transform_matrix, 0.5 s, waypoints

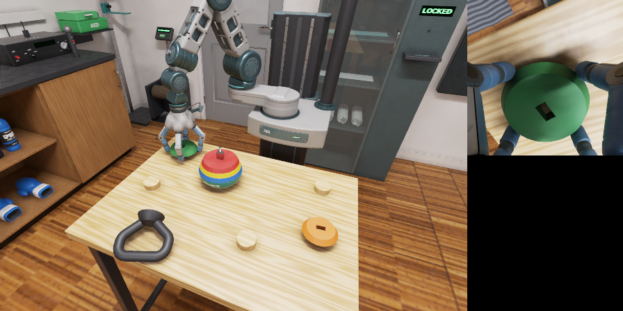R 315 -302 28, 0 0 -100, 92 39 0, 102, tips 0 -60 157, 61 0 157, 0 61 158, -60 0 158. Base. Camera 982 180 558, -76 -31 -58, -38 92 0
matrix: -0.389 0.921 0.003 0.315 0.921 0.389 -0.001 -0.302 -0.002 0.002 -1.000 0.028; gripper: 0.102; thumb: 0.000 -0.060 0.157; index: 0.061 0.000 0.157; middle: 0.000 0.061 0.158; ring: -0.060 0.000 0.158
base: 0.000 0.000 0.000

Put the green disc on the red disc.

matrix: -0.477 0.879 -0.002 0.316 0.879 0.477 -0.002 -0.298 -0.001 -0.003 -1.000 0.057; gripper: 0.087; thumb: 0.000 -0.031 0.151; index: 0.015 0.000 0.145; middle: 0.000 0.017 0.147; ring: -0.017 0.000 0.146
